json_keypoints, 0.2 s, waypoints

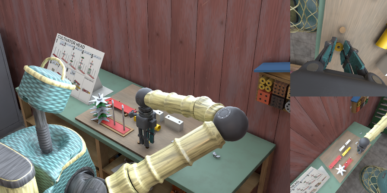R 525 -89 56, 0 0 -100, 100 -9 0, 23. Camera -588 -949 1194, 67 52 -54, 60 -80 -3
{"arm": {"points": [525.4, -88.9, 175.5, 503.5, -86.9, 55.6, 546.2, -90.7, 55.4]}}

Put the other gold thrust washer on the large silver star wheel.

{"arm": {"points": [532.3, -37.0, 267.3, 514.0, -35.5, 147.3, 550.0, -38.4, 147.3]}}
